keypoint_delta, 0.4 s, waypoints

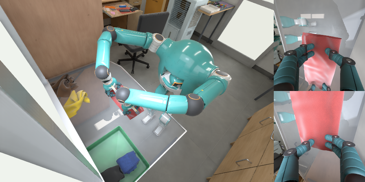R -60 709 544, 26 94 22, -72 34 -61, 28, tips 0 -22 146, 12 22 147, -12 23 147. L 59 707 411, 27 94 22, -72 35 -60, 28, tips 0 24 146, 12 -21 147, -12 -21 147. Base. Camera 1574, 9 78 62, 99 -12 0

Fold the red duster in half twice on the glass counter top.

R519466517479510489489500488t500500500i500499500m500499501 L498466501489500494487509486t500498499i500500500m500500500
